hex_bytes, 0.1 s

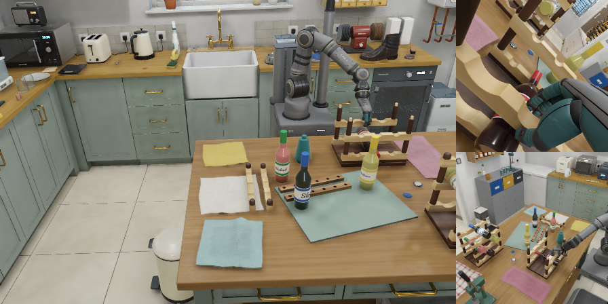R 605 780 1543, 2 100 -1, -4 -1 -100, 17, tips 12 24 104, 20 54 105, 5 54 105. Base. Camera 908, -2 51 86, 100 4 0

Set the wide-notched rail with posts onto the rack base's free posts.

800800800800800800F8D800800800800800800800800800800800800
